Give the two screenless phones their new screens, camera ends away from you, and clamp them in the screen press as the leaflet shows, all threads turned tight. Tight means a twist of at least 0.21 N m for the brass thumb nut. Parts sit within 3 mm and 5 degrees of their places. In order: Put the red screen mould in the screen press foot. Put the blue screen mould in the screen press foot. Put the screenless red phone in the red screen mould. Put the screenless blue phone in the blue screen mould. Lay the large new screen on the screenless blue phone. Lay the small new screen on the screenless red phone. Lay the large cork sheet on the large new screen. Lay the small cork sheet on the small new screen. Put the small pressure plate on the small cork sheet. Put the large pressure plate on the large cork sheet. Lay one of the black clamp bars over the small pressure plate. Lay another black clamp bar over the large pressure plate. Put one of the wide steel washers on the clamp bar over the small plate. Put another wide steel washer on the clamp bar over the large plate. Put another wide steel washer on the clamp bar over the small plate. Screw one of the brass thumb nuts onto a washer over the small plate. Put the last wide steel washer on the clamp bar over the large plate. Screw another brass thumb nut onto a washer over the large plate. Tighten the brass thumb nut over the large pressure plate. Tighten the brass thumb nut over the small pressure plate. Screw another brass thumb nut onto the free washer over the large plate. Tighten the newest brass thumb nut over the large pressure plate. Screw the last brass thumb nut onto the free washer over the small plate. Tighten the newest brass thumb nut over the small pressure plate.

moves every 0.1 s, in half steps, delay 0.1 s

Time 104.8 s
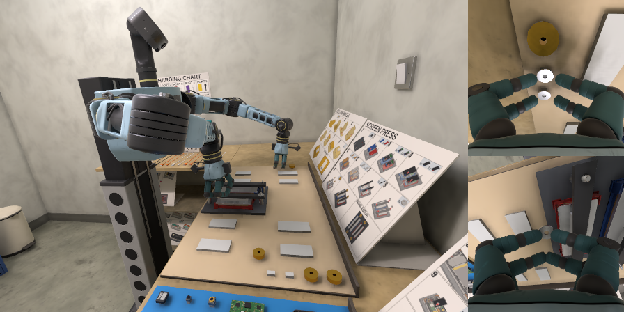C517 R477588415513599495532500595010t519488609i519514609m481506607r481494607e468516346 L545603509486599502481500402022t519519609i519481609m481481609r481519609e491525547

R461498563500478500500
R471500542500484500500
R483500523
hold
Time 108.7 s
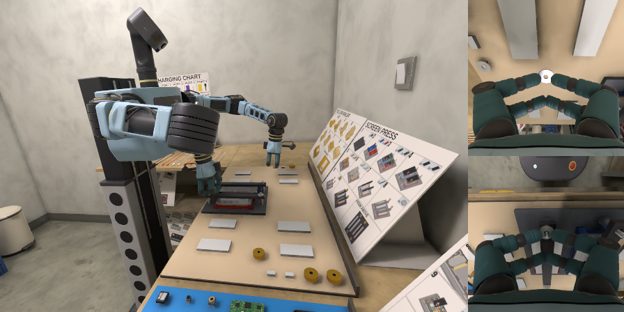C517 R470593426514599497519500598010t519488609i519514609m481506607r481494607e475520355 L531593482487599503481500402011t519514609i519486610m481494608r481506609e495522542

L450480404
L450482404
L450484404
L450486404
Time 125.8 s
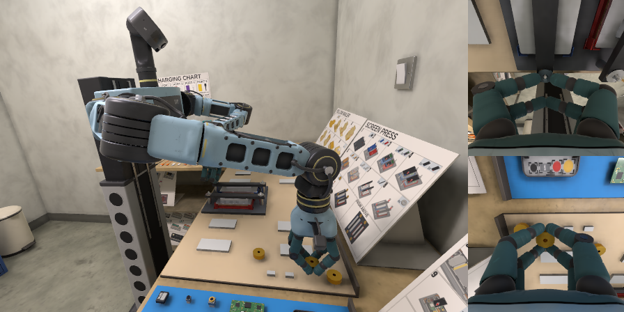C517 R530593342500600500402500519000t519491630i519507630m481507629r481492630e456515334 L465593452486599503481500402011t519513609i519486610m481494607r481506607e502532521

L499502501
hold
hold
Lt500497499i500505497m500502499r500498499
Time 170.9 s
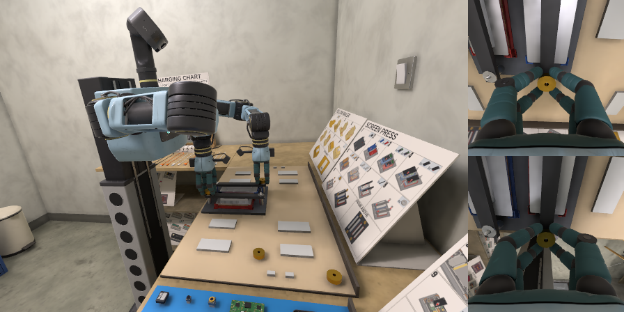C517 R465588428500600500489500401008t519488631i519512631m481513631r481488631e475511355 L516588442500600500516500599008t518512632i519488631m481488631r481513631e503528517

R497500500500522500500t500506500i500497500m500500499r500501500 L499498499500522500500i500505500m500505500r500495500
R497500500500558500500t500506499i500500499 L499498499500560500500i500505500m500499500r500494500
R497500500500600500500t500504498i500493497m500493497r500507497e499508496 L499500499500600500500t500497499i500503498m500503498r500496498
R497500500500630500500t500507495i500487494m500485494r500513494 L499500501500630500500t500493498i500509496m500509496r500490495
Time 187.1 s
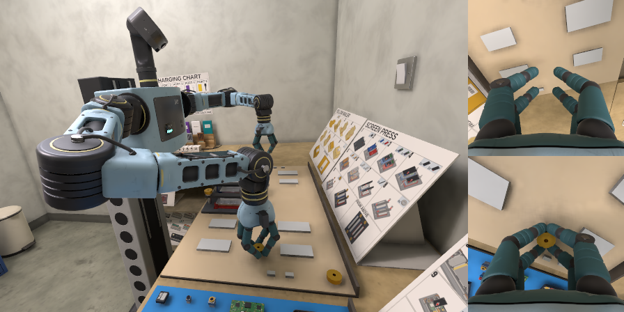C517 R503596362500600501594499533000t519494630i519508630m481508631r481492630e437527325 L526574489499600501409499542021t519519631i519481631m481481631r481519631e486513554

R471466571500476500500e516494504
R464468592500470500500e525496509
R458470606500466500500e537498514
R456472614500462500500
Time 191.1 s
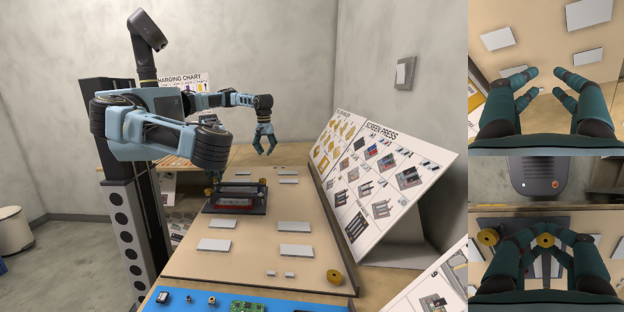C517 R470586451500600500519500598000t520494630i519508630m481507630r481492630e479535375 L526574490499600501409499542021t519519631i519481631m481481631r481519631e486513554

hold
R497502500
hold
hold
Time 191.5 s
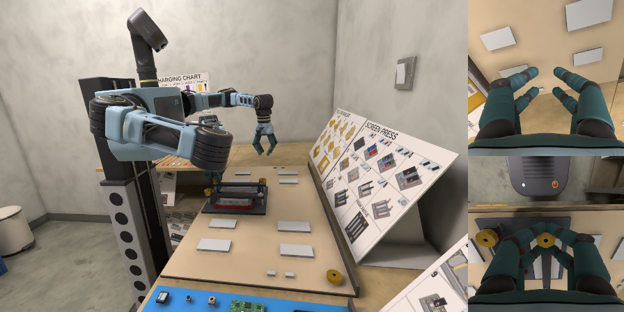C517 R470587451500600500519500598000t520494630i519508630m481508630r481492630e479535375 L526574490499600501409499542021t519519631i519481631m481481631r481519631e486513554

hold
hold
R497498497500540500500t499504498i500495498m500492497r500506497
R497498497500582500500
R497500497500612500500i500494498m500491496r500507497
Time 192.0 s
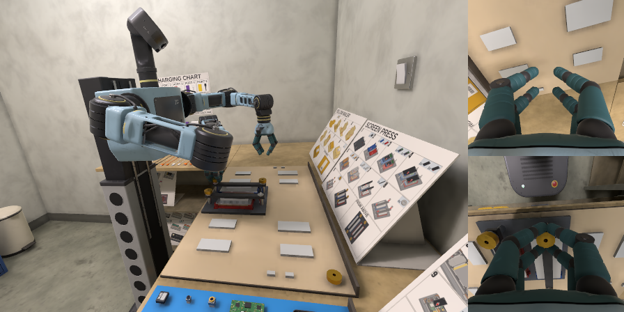C517 R470587451500600500537500593000t520494630i519508630m481508631r481492630e479537375 L526574490499600501409499542021t519519631i519481631m481481631r481519631e486513554

R497500497500622500500t499505498i500493497m500489495r500508496e490526501
R497500497500622500500t499506497i500491496m500488494r500510495
R496500499500624500500m500487494
R496500499500624500500e496510501
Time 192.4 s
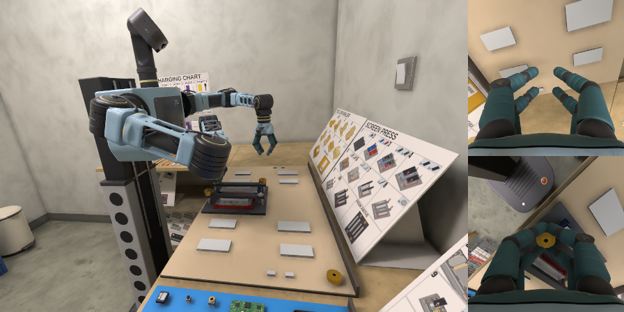C517 R470587451500600500585500553000t520494630i519508630m481508631r481492630e477540375 L526574490499600501409499542021t519519631i519481631m481481631r481519631e486514554

R496498499500624500500e497504500
R496498499500622500500e500500500
R496498499500616500500e501496499
R496500499500582500500
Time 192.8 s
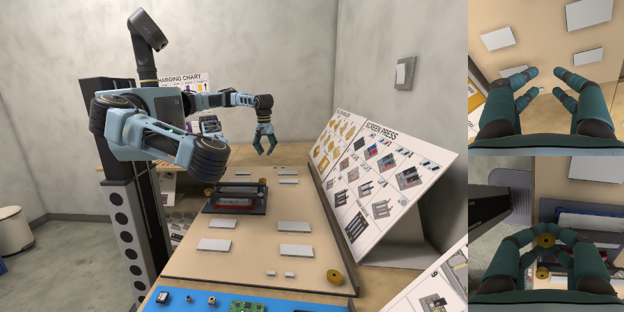C517 R470587451500600500597500474000t520495630i519508630m481508631r481492630e476542376 L526574490499600501409499542021t519519631i519481631m481481631r481519631e486513554

R496498499500544500500
hold
hold
hold
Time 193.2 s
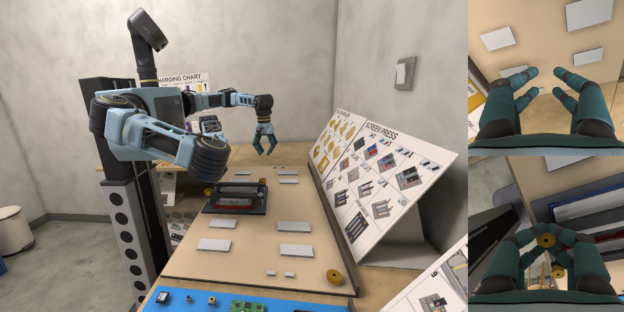C517 R470587451500600500590500455000t520495630i519508630m481508631r481492630e477542376 L526574490499600501409499542021t519519631i519481631m481481631r481519631e486513554

Rm500488495 L493498496501488499500
R496496499t499501499i500496498m500493497r500505498 L486500491500476497500
R496492499t499493501i500504500m500503499r500496500e501498499 L477500486500456497500e503494497
R496484499t499487501i500510501m500510500r500489501e506488500 L469502480499440499500
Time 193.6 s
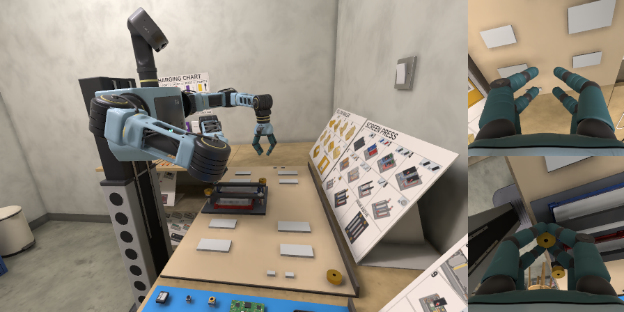C517 R470587451500600500589500455000t520494630i519508630m481509631r481492630e477542376 L525574489500600501406500534021t519519631i519481631m481481631r481519631e486513554

R497476497t499487501i500511501m500511500r500489501e508480500 L461502474500420500500
R499470496i500510501m500510500r500490501e513468499 L455502469500408500500
R507472487500494500500t500497500i500505500m500504500r500496500e511464486 L453504467500400500500
R514476475500488500500i500501500r500499500e507464473 L453504467500398500500
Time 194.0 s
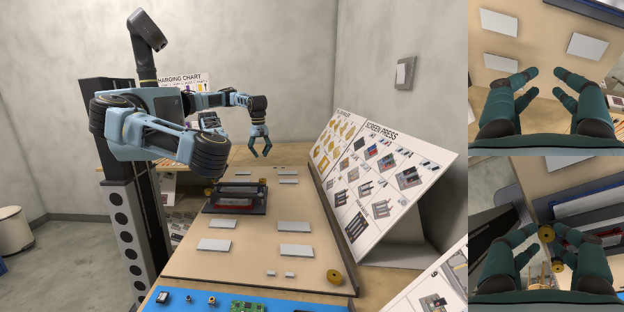C517 R469583451500600500590500456023t519480631i519520631m481519631r481481631e478539376 L518574485500600501401500488021t519519631i519481631m481481631r481519631e486513553

R527482453500478500500e496470450 L452504469500396500500
R540488435500470500500e486474432 L451504467500396500500
R551494415500460500500 L451504467499396499500
R560500401500454500500 L451506467499396499500
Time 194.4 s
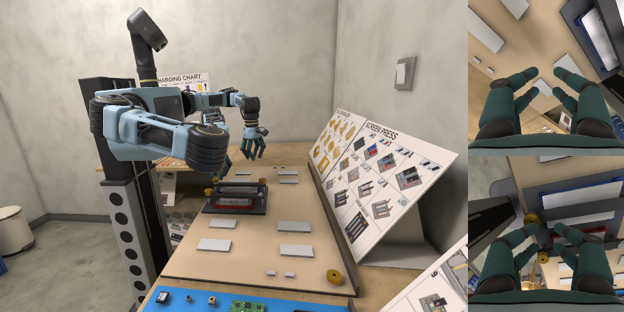C517 R475580443500600500595500468023t519480631i519520631m481520631r481481631e478533369 L510575479500600501426501433021t519519631i519481631m481481631r481519631e488513551

R564502394500450500500 L452504466500396500500
R567506391499448499500 L452504466500396500500
R567508391499448499500 L451504467500396500500
R567510391499448499500 L451506467500398500500
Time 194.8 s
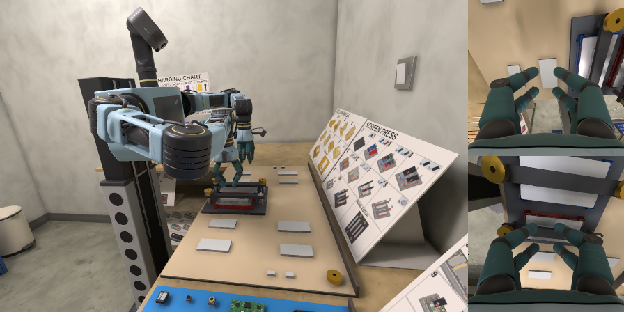C517 R486581425500600501600500497023t519480631i519520631m481520631r481481631e471530352 L502576473500600501478501402021t519519631i519481631m481481631r481519631e491514549

R566510393499448499500 L452506469500398500500e520506472
R567512394499448499500 L452506469500396500500e521502468
R568514393499448499500 L452506469500396500500
R568514393499450499500 L452506469500396500500
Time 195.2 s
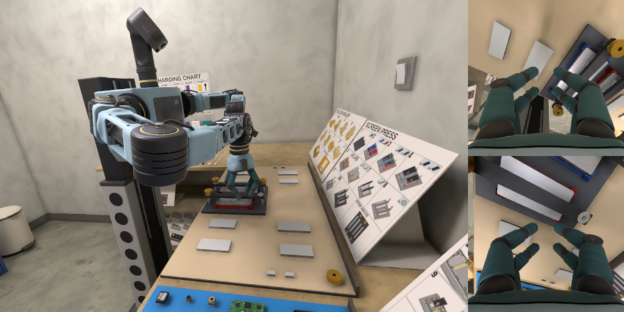C517 R498583406500600501596500528023t519480631i519520631m481520631r481481631e462527340 L494578468500600501539501408021t519519631i519481631m481481631r481519631e494515544

R567514391499450499500 L452506469500396500500
R566514393499448499500 L452506469500396500500
R567516394499448499500 L452506469499396499500
R567516394499448499500 L451506470499396499500
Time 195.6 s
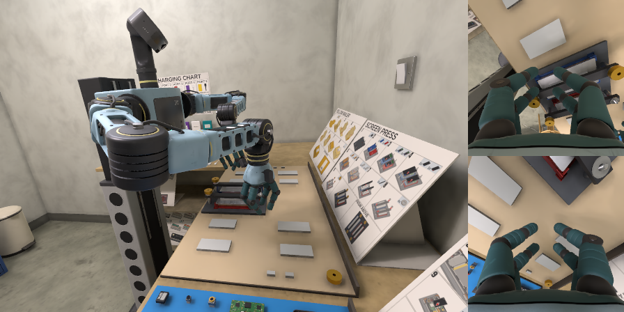C517 R512586385500600501581500558023t519480631i519520631m481520631r481481631e455525334 L485579462500600501589501454021t519519631i519481631m481481631r481519631e499518536

R567516394499448499500 L451506470499396501500
R567516394499448499500 L452506469499398501500
R567516394499448499500 L452506469499398501500e516514451
R568514396499448499500 L453506470500398500500
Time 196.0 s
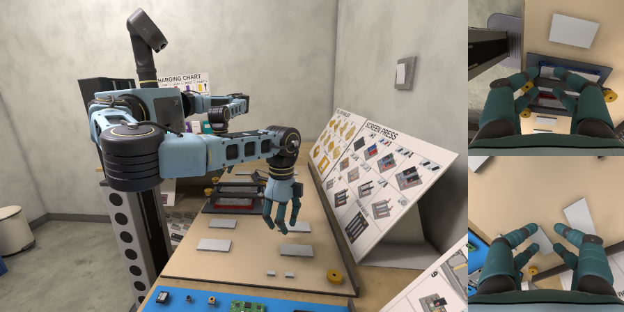C517 R523589367499600501560500580023t519480631i519520631m481520631r481481631e455525334 L477580456500600500599500513021t519519631i519481631m481481631r481519631e502521528

R568514396499448499500 L456506473500408500500
R566512399499450499500 L462506479500422500500
R558512408499454499500 L470506484499442501500
R550510422497460497500 L482504490497458500500
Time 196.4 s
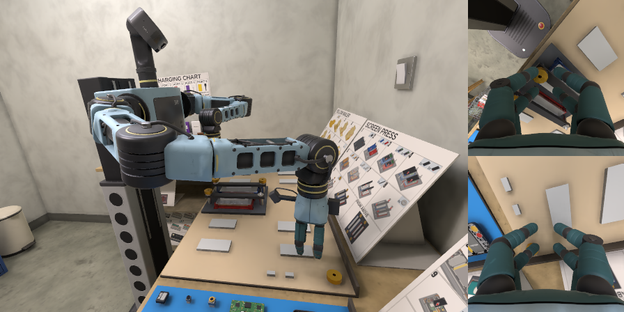C517 R535592349499600501534499594023t519480631i519520631m481520631r481481631e460526339 L471581452500600501581500558021t519519631i519481631m481481631r481519631e503524520

R538508445497470497500 L489504494
R527504462497480497500 L494502500500490500500
R516502482
R506500494
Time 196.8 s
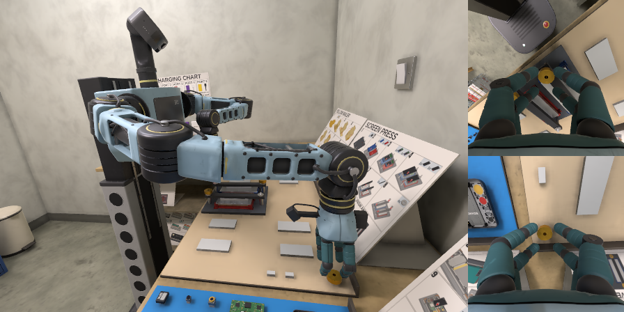C517 R540593340500600501520499598023t519480631i519520631m481520631r481481631e464526343 L470582451500600500575500566021t519519631i519481631m481481631r481519631e504525519

R500500503499498499500
hold
hold
hold
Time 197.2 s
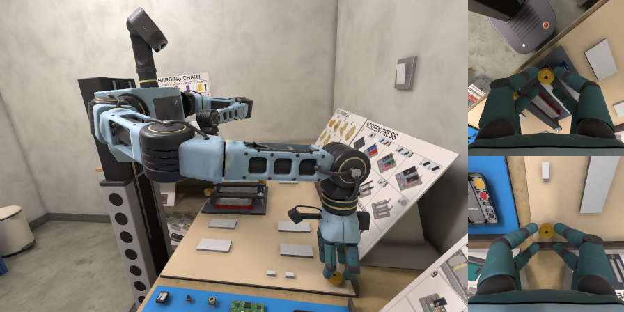C517 R541593340500600500519500598023t519480631i519520631m481520631r481481631e465526343 L470582451500600500575500566021t519519631i519481631m481481631r481519631e504525519

hold
R499496504
R497496506
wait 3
R499506501 L499504501
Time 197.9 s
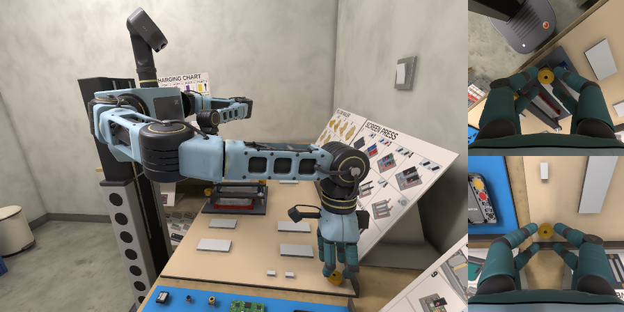C517 R541593340500600500519500598023t519480631i519520631m481520631r481481631e465526343 L470582451500600500575500566021t519519631i519481631m481481631r481519631e504525519

R499514501 L499510501
R499522501 L497518503
R497524503 L497520503
R497524503 L497520503
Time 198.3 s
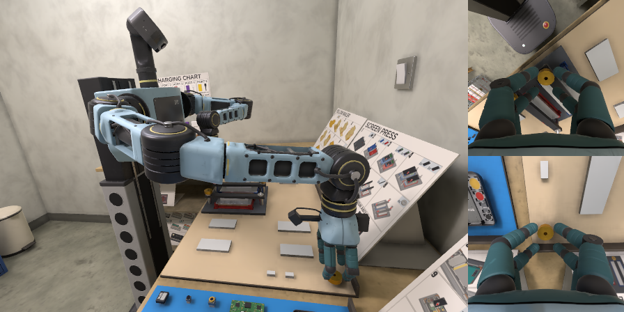C517 R541596340500600500519500598023t519480631i519520631m481520631r481481631e465528344 L470584451500600500575500566021t519519631i519481631m481481631r481519631e503526519

R496520501 L499516501
R497514500 L499512501
R499508501 L499508501
hold
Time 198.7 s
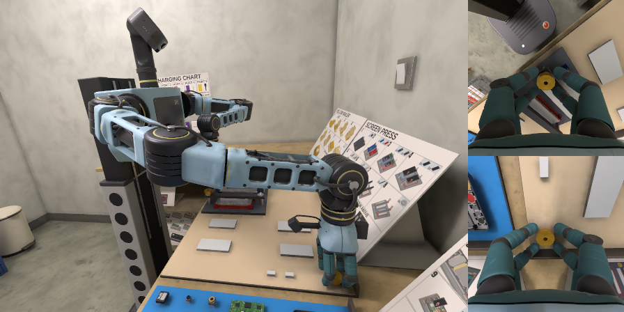C517 R541599340500600500519500598023t519480631i519520631m481520631r481481631e465529345 L469587451500600500575500566021t519519631i519481631m481481631r481519631e503528520

hold
hold
Rt500504500i500496500m500496500r500504500 L499498501499502499500t500495500i500505500m500506500r500494500
R497500500 L499498501499506499500
Rt500504500i500496500m500496500r500504500 L499498501499508499500t500495500i500505500m500506500r500494500
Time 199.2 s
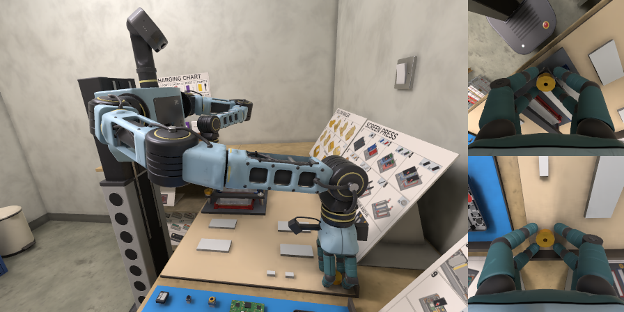C517 R541600340500600500519500598020t519482631i519518631m481518631r481482631e465529345 L470587451500600500575500566017t519516631i519483631m481483631r481517631e503528520

Rt500504500i500496500m500496500r500504500 L499500501500510500500t500495500i500505500m500506500r500494500
R497498503t500504500i500496500m500496500r500504500 L499500501500512500500t500495500i500505500m500506500r500494500
Rt500504500i500496500m500496500r500504500 L499500501500522500500t500495500i500505500m500506500r500494500
Rt500504500i500496500m500496500r500504500 L499500501500560500500t500495500i500505500m500501500r500494500
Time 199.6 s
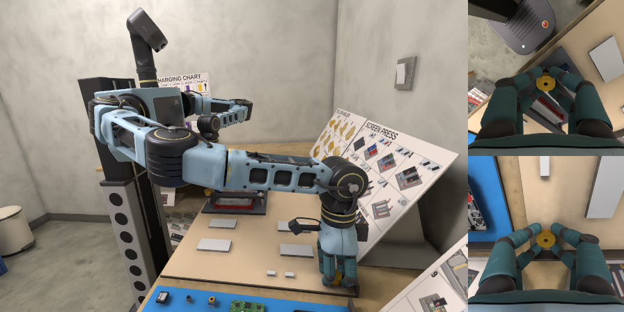C517 R541600340500600500519500598012t519487631i519514631m481514631r481486631e465529345 L470587451500600500579500562007t519511631i519488631m481488632r481511632e503527520

Rt500505500i500496500m500495500r500504500 L499500501500602500500t500499499i500503498m500504498r500496498
R497494503t500505500i500496500m500501500r500499500 L499500501500632500500t499496498i500508496m500508496r500492496e506472497
R499488501t500505500i500501500m500501500r500499500 L499500501500644500500t499494496i500513494m500513494r500487493
R499480501t500501499i500498499m500497499r500503499 L499498501500646500500t500493497i500513494m500513494r500486493
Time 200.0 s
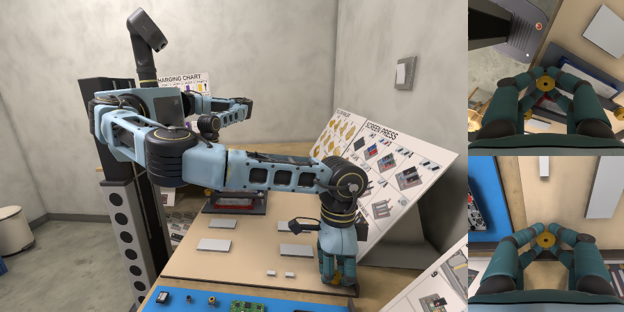C517 R541600340500600500519500598003t519492631i519511631m481513632r481487631e465529345 L470587451500600500600500507002t519508631i519490631m481491631r481509631e504523519

R497476503500498500500t499503498i500493497m500491497r500508497 L499498501500648500500
R493472513500490500500t499506497i500488495m500486495r500513495 L497498503500648500500e504472493
R489472525500478500500t500508496i500487494m500485494r500514494 L497498503500648500500
R481472544500458500500t500507497i500489495e487484482 L499498501500648500500
